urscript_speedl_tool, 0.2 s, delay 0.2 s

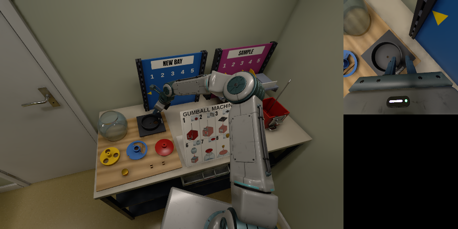R -95 667 618, -43 88 18, 38 -1 93, 26. Base. Head 15 49. Camera 765, 0 75 66, 100 0 0

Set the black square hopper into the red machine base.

speedl(in_tool([-0.017, 0.001, 0.077, 0.00, 0.00, 0.00]), a=5)
rq_move(196)
set_base([0.000, 0.000, 0.00])
set_head([0.00, 0.00])
